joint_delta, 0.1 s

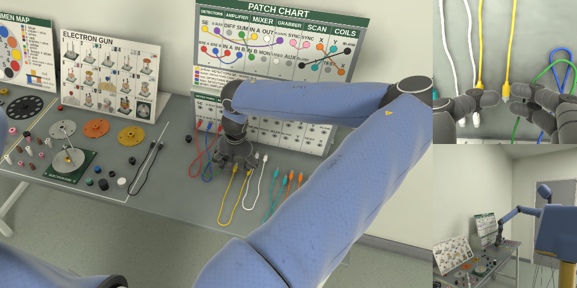R joints 99 33 -119 109 -63 -10 74, 751 -159 880, 17 -1 -99, 1 100 0, 13, tips 0 -19 159, 15 17 160, -15 18 160. Torso joints 752. Base. Camera 24 -310 1843, 63 19 -75, 29 -96 0

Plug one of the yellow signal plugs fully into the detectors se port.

R483500497494512484492501t500499500i500499500m500500500 B500500500
